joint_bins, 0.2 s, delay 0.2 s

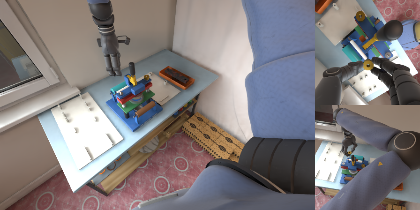R joints 123 28 -118 108 -70 23 11, 736 -113 304, 1 0 -100, -91 41 -1, 19, tips 0 -22 176, 15 20 178, -15 20 178. Torso joints 643. Base. Camera 126 -38 716, 59 -29 -76, -44 -90 0

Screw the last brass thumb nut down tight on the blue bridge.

127 128 131 139 130 125 139 7 128 128 128 128 128 128 128 128 128 128 128 128 128
